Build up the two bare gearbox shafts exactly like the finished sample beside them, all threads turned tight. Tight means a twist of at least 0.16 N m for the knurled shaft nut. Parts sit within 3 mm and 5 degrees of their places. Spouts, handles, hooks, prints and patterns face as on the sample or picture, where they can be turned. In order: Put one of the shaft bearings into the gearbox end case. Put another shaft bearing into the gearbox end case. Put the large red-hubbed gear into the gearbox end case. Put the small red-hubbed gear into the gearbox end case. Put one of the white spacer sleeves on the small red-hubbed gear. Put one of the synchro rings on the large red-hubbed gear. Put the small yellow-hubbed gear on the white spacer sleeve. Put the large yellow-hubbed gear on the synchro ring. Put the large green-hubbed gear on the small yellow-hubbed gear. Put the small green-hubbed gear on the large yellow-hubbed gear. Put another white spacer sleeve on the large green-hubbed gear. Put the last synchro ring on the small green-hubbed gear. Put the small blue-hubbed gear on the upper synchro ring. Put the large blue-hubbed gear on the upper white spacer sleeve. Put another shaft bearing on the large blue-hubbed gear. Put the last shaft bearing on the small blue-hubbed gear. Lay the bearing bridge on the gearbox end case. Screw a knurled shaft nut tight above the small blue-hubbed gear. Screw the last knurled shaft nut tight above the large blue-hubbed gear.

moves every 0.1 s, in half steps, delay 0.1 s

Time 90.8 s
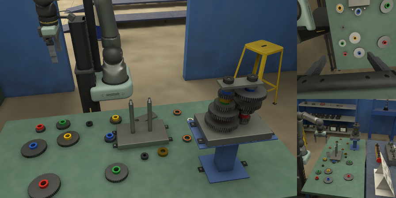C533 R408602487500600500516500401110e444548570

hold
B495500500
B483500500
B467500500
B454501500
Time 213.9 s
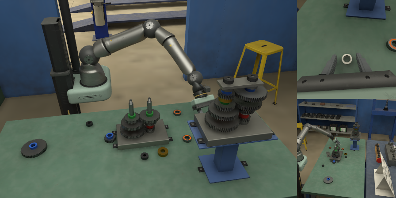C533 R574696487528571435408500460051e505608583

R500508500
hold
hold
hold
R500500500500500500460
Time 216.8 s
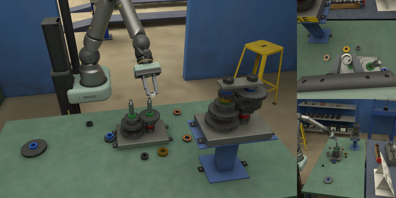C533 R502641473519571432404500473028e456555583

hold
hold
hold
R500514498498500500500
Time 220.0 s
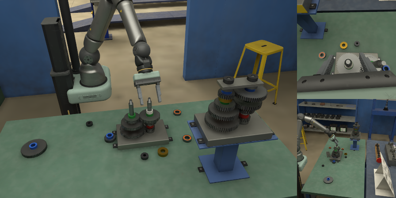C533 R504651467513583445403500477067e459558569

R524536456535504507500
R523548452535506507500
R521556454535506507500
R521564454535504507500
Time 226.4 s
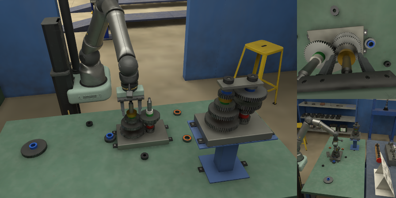C533 R481665472500600500401500485060e454561547

R485484561500494500500
R477484574500488500500
R472490567500480500500
R467500546502472502500
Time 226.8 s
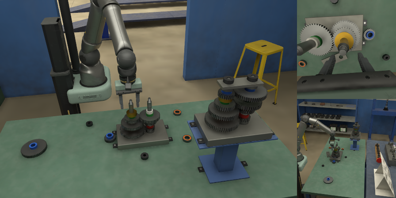C533 R477662486500600499402500478060e445555557

R467510521502468502500
R468516503500464500500
R470522486500462500500
R470526474500464500500
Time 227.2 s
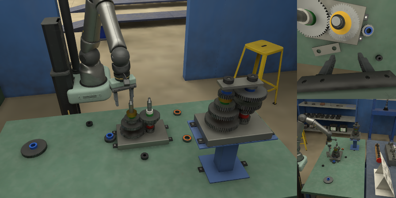C533 R470665489500600500411500454060e442554557

R473528468500464500500
R472530464500464500500
R472532462500464500500
R474534460500464500500
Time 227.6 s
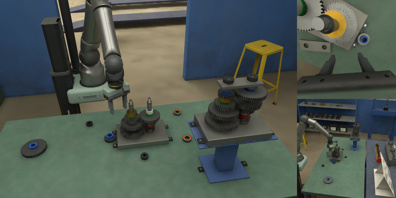C533 R462672481500600500430500429060e443557549

R474538460500464500500
R474544462500464500500
R474552462500464500500
R474560463500468500500
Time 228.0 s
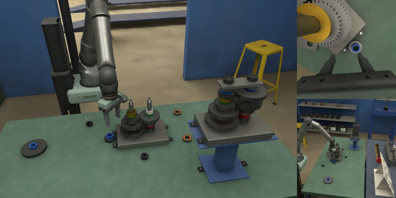C533 R457682472500600501453500412060e444562537

R482562474500478500500
R492556487498488500500
R497540494498494500500
R500522500
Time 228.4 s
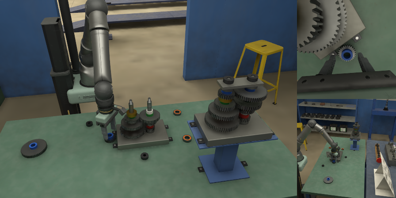C533 R454693468500600500463500407060e446568528

R500508500
hold
R500500500
hold
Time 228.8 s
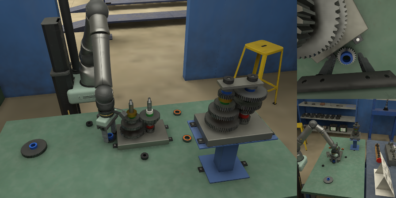C533 R454695468500600500463500407060e446569528

R500500500500500500460
R500500500500500500460
R500500500500500500461
hold
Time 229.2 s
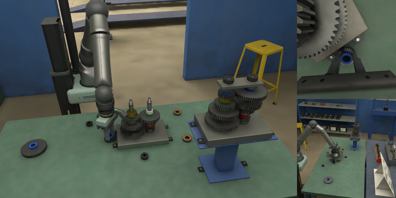C533 R454695468500600500463500407032e446569528

R500498500
R498482500
R496462501
R496438503
R496420503
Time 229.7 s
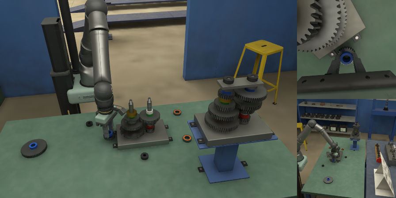C533 R453687469500600500463500407032e444565532

R494406503500502500500
R494402503
R497402505500504500500
R501402504500504500500
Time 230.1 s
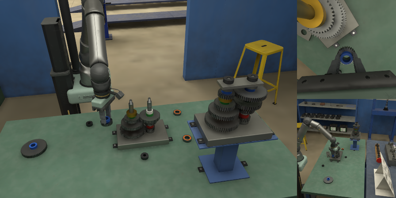C533 R452666469500600500462500408032e438557544

R502400502500506500500
R509402503500508500500
R517412504502512500500
R527428502502518500500
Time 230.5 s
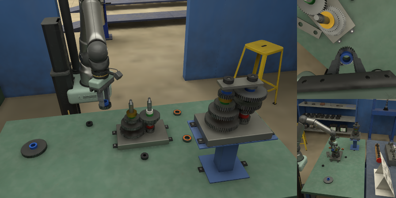C533 R454645470500600500456500410032e434553552

R543454502500522500500
R557478503500524500500
R575494503500524500500
R585502501500520500500
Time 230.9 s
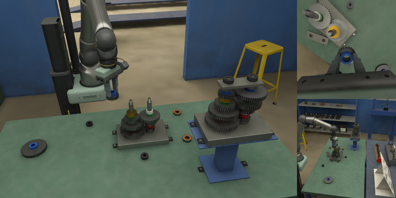C533 R467638471500600500440500420032e438554552

R575506503500512500500
R555506502500506498500
R535504501
R520502501
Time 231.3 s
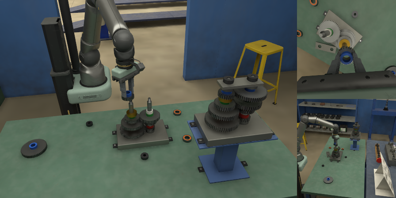C533 R480640471500600500435500424032e443556550

R508500501500500500500
hold
hold
R500516500500500502500
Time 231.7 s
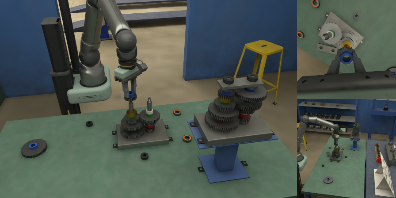C533 R481640471500600500435500424032e444556550

R500534500
R502548500
R500552500
R500552500
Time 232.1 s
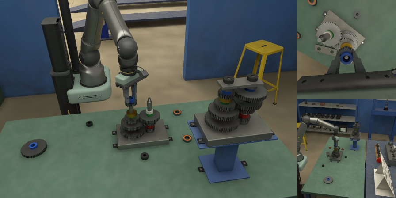C533 R481650471499600500435500424032e446558548

R500548502
R500534500
R500520500
hold
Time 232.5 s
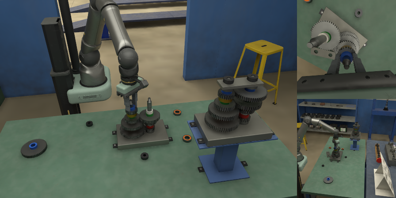C533 R481658471500600500435500424032e448560545

hold
hold
R500502500500500500523
hold
hold
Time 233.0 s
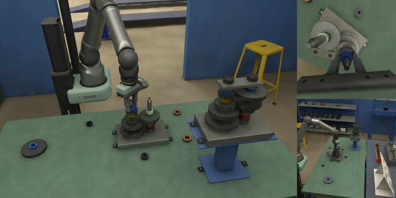C533 R481658471500600500435500424055e449560545

hold
R491496505
R478492517
R458486531
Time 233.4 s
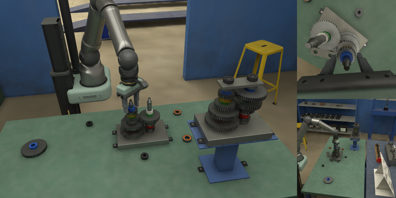C533 R479658473500600500435500424055e447558547

R440482544
R423484550
R415488550
R407492543
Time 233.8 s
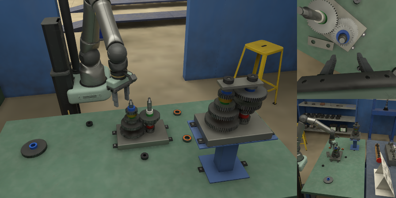C533 R465655482500600500435500424055e435552557

R403500537
R399510528500498500500
R399518517
R400524507500498502500
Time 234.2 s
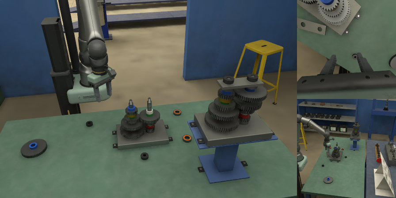C533 R440656490500600500436500423055e425549564

R400530497
R403534487502498500500
R404536478
R406534470500498502500
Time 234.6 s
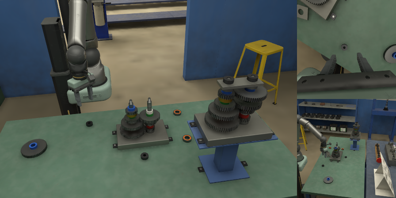C533 R421662488500600501437501422055e424550559

R409532461
R412534455498498500500
R415534448
R418532442500498500500
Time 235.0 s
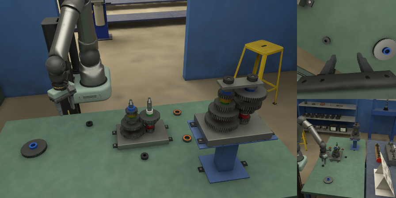C533 R401670479500600500438500421055e424555543

R424530437
R426532437498498500500
R426538437498498500500
R430546440
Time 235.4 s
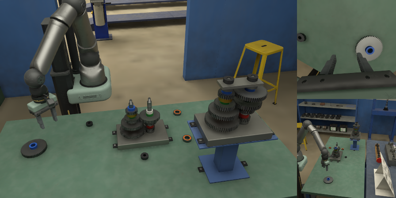C533 R382678464500600500440501420055e419565525

R437556443500498500500
R453558457
R474558476
R491546491
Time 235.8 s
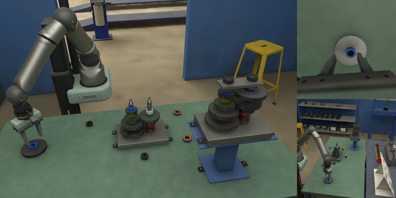C533 R371690455501600501440501420055e412576512

R498530498
R502516500
R502506500
hold
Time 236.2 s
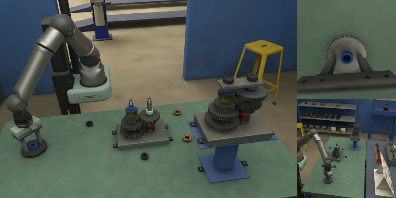C533 R371695454500600500440500420055e411578510

hold
R500502500500500500460
R500502500500500500460
R500502500500500500460
R500502500500500500490
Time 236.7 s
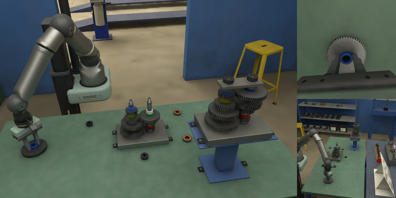C533 R371695454500600500440500420032e411578510

R504492501500500500490
R510476502500500500490
R527452504
R548434507
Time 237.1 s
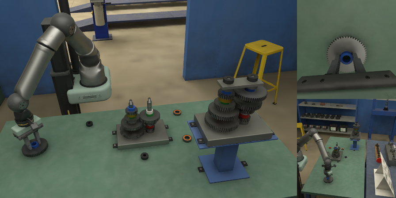C533 R375690455500600500440500420032e413575513

R564424508500502500500
R575424511
R581430512
R585436513500502500500
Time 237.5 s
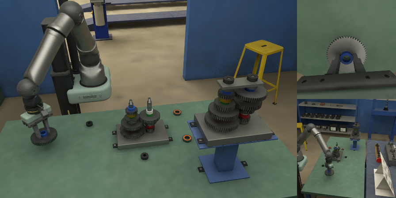C533 R390676457500600500439500420032e422566524

R587438513
R587440513
R587442513
R589444513498502500500
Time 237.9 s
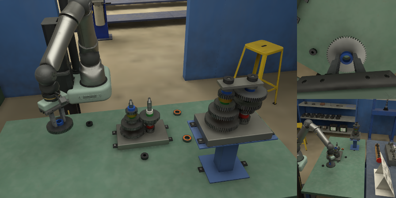C533 R409664460500600500439500421032e429559535

R589444515
R589444515500502498500
R589446515
R591450514500502500500
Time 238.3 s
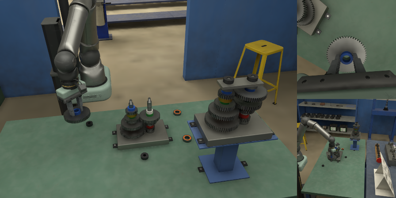C533 R429653463500600500437500422032e433555545

R593452514
R595454514
R595456516
R595460516500502500500
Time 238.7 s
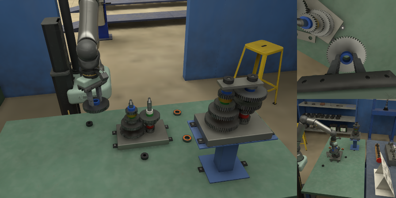C533 R450644466500600500437500423032e436554550

R597466515
R599472515
R600476517
R600482517
